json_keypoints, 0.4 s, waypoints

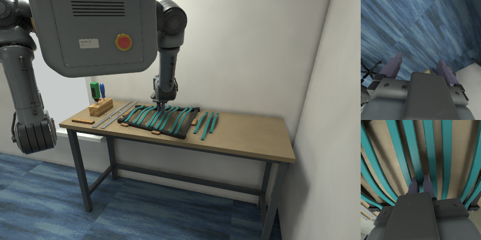R 523 -351 55, -1 0 -100, -61 -79 0, 17. L 259 294 133, 0 0 -100, 0 -100 0, 94. Base. Camera -797 54 641, 84 -34 -42, -38 -93 0
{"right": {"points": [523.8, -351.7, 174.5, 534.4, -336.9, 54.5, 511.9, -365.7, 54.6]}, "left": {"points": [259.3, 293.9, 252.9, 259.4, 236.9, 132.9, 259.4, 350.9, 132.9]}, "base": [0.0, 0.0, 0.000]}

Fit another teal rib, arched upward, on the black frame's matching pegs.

{"right": {"points": [523.4, -352.4, 164.8, 529.5, -344.4, 44.8, 517.2, -360.2, 44.8]}, "left": {"points": [259.1, 294.2, 252.8, 259.1, 237.2, 132.9, 259.1, 351.2, 132.8]}, "base": [-0.1, -0.1, 0.000]}
